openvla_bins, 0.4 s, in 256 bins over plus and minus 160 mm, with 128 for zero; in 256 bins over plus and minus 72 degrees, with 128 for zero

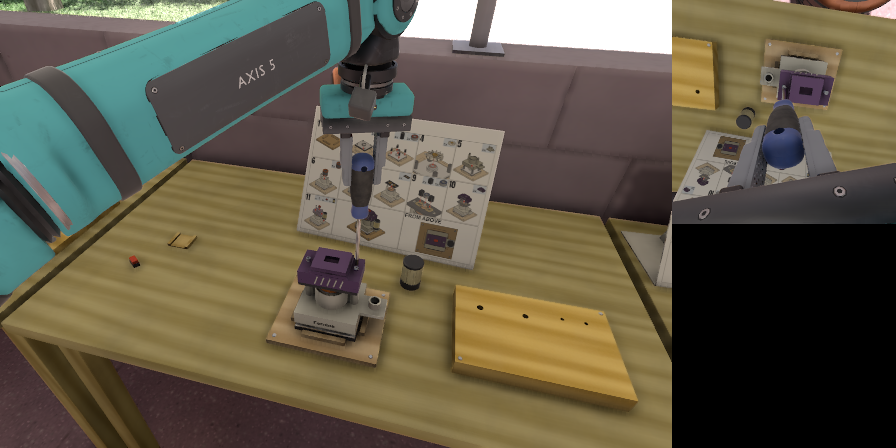R 36 -69 548, -1 80 61, -99 6 -9, 31. Camera 1434, 1 -80 -60

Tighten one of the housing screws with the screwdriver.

127 130 130 128 64 81 50
